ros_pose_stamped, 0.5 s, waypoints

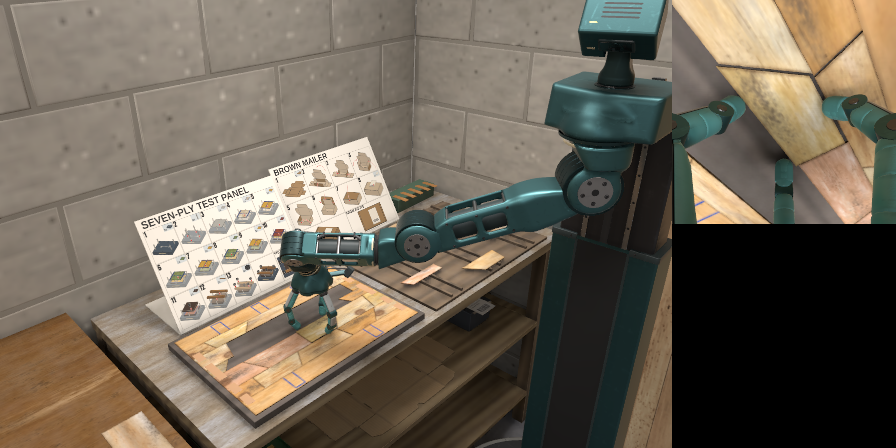R 358 -486 37, 0 5 -100, 90 44 2, 75, tips 0 -46 153, 39 23 152, -39 23 153. Base. Camera 1140 386 867, -63 -64 -44, -70 71 -3
pose: {position: {x: 0.3576, y: -0.4859, z: 0.0371}, orientation: {x: -0.530, y: -0.848, z: -0.022, w: 0.014}}
gripper: {position: 0.0748}
thumb: {thumb_x: 0.0000, thumb_y: -0.0462, thumb_z: 0.1526}
index: {index_x: 0.0394, index_y: 0.0227, index_z: 0.1523}
middle: {middle_x: -0.0394, middle_y: 0.0227, middle_z: 0.1526}
base: {forward: 0.0000, left: 0.0000, turn_left: 0.000}

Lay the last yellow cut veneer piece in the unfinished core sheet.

pose: {position: {x: 0.3578, y: -0.4798, z: 0.0371}, orientation: {x: -0.530, y: -0.848, z: -0.022, w: 0.014}}
gripper: {position: 0.0784}
thumb: {thumb_x: 0.0000, thumb_y: -0.0474, thumb_z: 0.1527}
index: {index_x: 0.0408, index_y: 0.0232, index_z: 0.1522}
middle: {middle_x: -0.0413, middle_y: 0.0238, middle_z: 0.1529}
base: {forward: 0.0001, left: 0.0000, turn_left: 0.000}
